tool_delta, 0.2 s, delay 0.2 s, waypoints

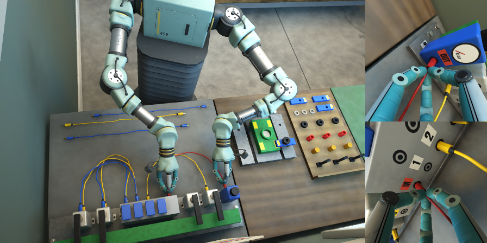R 87 1085 207, 10 62 -78, -7 79 61, 1, tips 0 -9 142, 7 5 149, -8 5 148. L 322 1091 253, 10 53 -84, 7 -85 -53, 0, tips 0 12 143, 6 -4 148, -5 -2 149. Base. Camera 1134, 12 90 43, 99 -13 0

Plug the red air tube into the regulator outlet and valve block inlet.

R502490508501501500505t500499501i482488489m517490490 L502509509499501500505t500500501i486508492m514507492 B501500500
